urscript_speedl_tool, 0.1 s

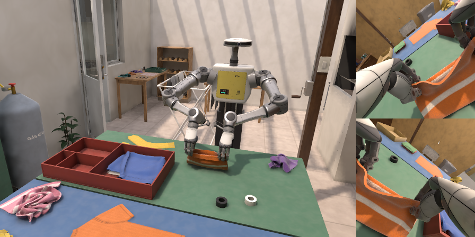R 94 694 1316, -2 100 -4, -29 -5 -96, 5, tips 17 39 134, 18 60 135, 6 60 135, -12 54 132. L 265 694 1265, -1 100 -4, 29 4 96, 4, tips 17 -39 133, 29 -57 134, 7 -61 136, -11 -54 132. Base. Camera 1595, 1 34 94, 100 -2 0

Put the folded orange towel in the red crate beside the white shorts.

speedl(in_tool([0.000, -0.019, -0.064, -0.11, 0.01, 0.00]), a=5) # right
rq_move(255) # right
set_thumb([0.000, 0.000, 0.000]) # right
set_index([0.000, 0.000, 0.000]) # right
set_middle([0.000, 0.000, 0.000]) # right
set_ring([0.000, 0.000, 0.000]) # right
speedl(in_tool([0.006, 0.020, -0.054, 0.11, -0.02, 0.00]), a=5) # left
rq_move(255) # left
set_thumb([0.000, 0.000, 0.000]) # left
set_index([0.000, 0.000, 0.000]) # left
set_middle([0.000, 0.000, 0.000]) # left
set_ring([0.000, 0.000, 0.000]) # left
set_base([0.000, 0.000, 0.00])
